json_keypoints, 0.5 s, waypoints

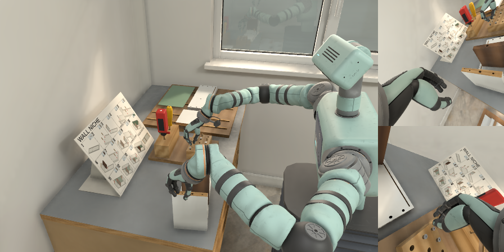R 581 -171 124, 0 0 -100, 93 37 0, 1, tips 13 32 104, 20 47 106, 5 45 105. L 498 296 264, 0 0 -100, -94 34 0, 20, tips 12 -23 104, 20 -55 105, 6 -56 106. Base. Camera 296 938 912, 22 -82 -52, -97 -25 -2
{"right": {"points": [580.8, -170.8, 243.5, 571.7, -174.8, 123.5, 591.0, -167.2, 123.6], "thumb": [12.5, 32.4, 104.0], "index": [20.3, 46.7, 105.6], "middle": [5.2, 44.7, 104.5]}, "left": {"points": [498.3, 296.0, 384.2, 479.3, 302.8, 264.2, 517.2, 288.9, 264.2], "thumb": [12.4, -22.5, 104.4], "index": [19.6, -55.4, 105.2], "middle": [5.6, -55.5, 105.6]}, "base": [0.0, 0.0, 0.000]}

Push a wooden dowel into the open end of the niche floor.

{"right": {"points": [568.0, -103.6, 194.8, 558.6, -107.3, 74.8, 576.9, -99.4, 74.8], "thumb": [13.7, 34.4, 103.8], "index": [19.2, 42.2, 104.4], "middle": [5.2, 44.3, 104.4]}, "left": {"points": [498.0, 296.9, 384.2, 478.9, 303.6, 264.2, 517.1, 289.6, 264.2], "thumb": [12.6, -22.8, 104.3], "index": [19.6, -55.5, 105.2], "middle": [5.6, -55.4, 105.9]}, "base": [0.1, -0.1, 0.000]}
